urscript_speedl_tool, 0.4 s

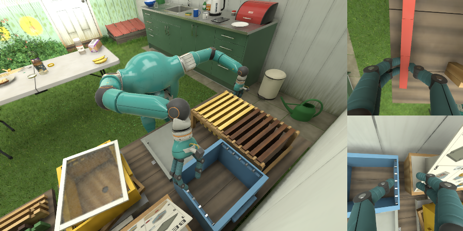R 14 508 214, 11 84 -53, -79 -24 -56, 46, tips 0 -32 145, 12 31 146, -12 31 146. L 433 807 971, -1 100 -2, -81 -1 -58, 11, tips 0 13 144, 12 -15 146, -12 -15 146. Base. Camera 1528, -6 70 71, 100 8 0

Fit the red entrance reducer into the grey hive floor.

speedl(in_tool([0.000, 0.000, 0.000, 0.00, 0.00, 0.00]), a=5) # right
rq_move(163) # right
set_thumb([0.000, 0.000, 0.000]) # right
set_index([0.000, 0.000, 0.000]) # right
set_middle([0.000, 0.000, 0.000]) # right
speedl(in_tool([0.058, 0.003, -0.039, -0.07, 0.02, 0.00]), a=5) # left
rq_move(254) # left
set_thumb([0.000, 0.000, 0.000]) # left
set_index([0.000, 0.000, 0.000]) # left
set_middle([0.000, 0.000, 0.000]) # left
set_base([0.000, 0.000, 0.000])
